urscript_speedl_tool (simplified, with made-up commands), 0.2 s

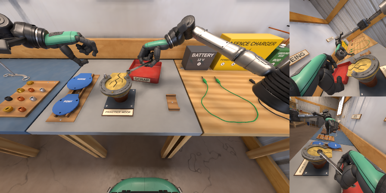R 0 236 406, -35 88 -32, -90 -22 38, 0, tips 17 41 106, 19 50 108, 7 45 64, -10 43 56, -22 42 51. L -207 183 369, 50 85 17, -81 53 -26, 16, tips 17 -25 107, 17 -69 108, 6 -43 74, -10 -40 66, -21 -39 60. Base. Head 0 34. Camera 370, 0 73 68, 100 0 0

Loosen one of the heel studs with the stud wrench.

right: speedl(in_tool([0.039, -0.055, 0.001, -0.23, -0.16, 0.64]), a=5)
right: rq_move(255)
right: set_thumb([0.000, 0.000, 0.000])
right: set_index([0.000, 0.000, 0.000])
right: set_middle([0.000, 0.000, 0.000])
right: set_ring([0.000, 0.000, 0.000])
right: set_little([0.000, 0.000, 0.000])
left: speedl(in_tool([0.000, 0.000, 0.000, 0.00, 0.00, 0.00]), a=5)
left: rq_move(213)
left: set_thumb([0.000, 0.000, 0.000])
left: set_index([0.000, 0.000, 0.000])
left: set_middle([0.000, 0.000, 0.000])
left: set_ring([0.000, 0.000, 0.000])
left: set_little([0.000, 0.000, 0.000])
set_base([0.000, 0.000, 0.00])
set_head([0.00, 0.00])
